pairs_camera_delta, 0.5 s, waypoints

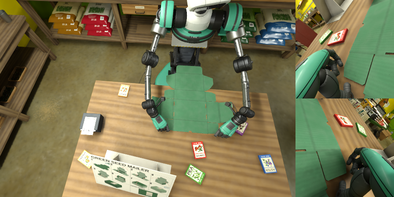R 102 191 1004, 12 50 86, 61 64 -46, 27, tips 15 19 106, 16 77 108, 6 43 74, -10 40 66, -21 39 60. L 468 222 975, -6 49 87, 75 -55 36, 27, tips 16 -18 106, 16 -76 108, 6 -43 74, -10 -40 66, -21 -39 60. Base. Camera 1778, -4 -41 -91

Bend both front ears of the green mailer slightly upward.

R: position x=+5 y=+4 z=+3 rotation rx=+0.2 ry=+0.0 rz=-0.2 grip=+3 thumb thumb_x=+1 thumb_y=-3 thumb_z=+1 index index_x=+0 index_y=+0 index_z=+0 middle middle_x=+0 middle_y=+0 middle_z=+0 ring ring_x=+0 ring_y=+0 ring_z=+0 little little_x=+0 little_y=+0 little_z=+0 | L: position x=-5 y=+2 z=+5 rotation rx=+0.3 ry=-0.1 rz=+0.0 grip=+1 thumb thumb_x=+1 thumb_y=+1 thumb_z=+0 index index_x=+0 index_y=+0 index_z=+0 middle middle_x=+0 middle_y=+0 middle_z=+0 ring ring_x=+0 ring_y=+0 ring_z=+0 little little_x=+0 little_y=+0 little_z=+0 | base forward=+0 left=+0 turn_left=+0.0
